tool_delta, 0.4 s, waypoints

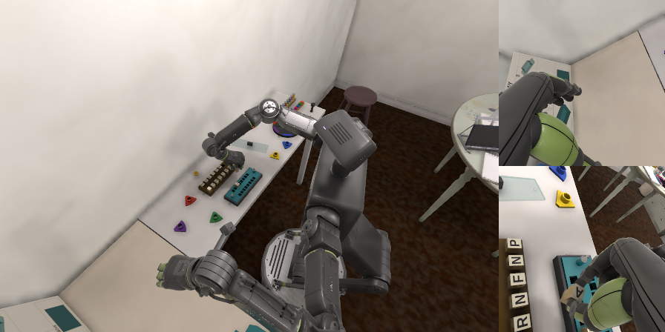R -62 998 822, 2 100 1, 95 -3 31, 6, tips 16 32 124, 16 60 125, 7 45 63, -10 43 56, -22 42 51. L -156 708 214, 0 100 0, 94 0 -33, 96, tips 15 12 123, 21 -106 124, 4 -106 125, -13 -107 122, -28 -104 102. Base. Camera 1087, 0 77 64, 100 0 0

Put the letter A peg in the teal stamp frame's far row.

R472517509500497584494t502516495i502485494m500499501r500499500l501499501 L501500500500500500500 B500500500
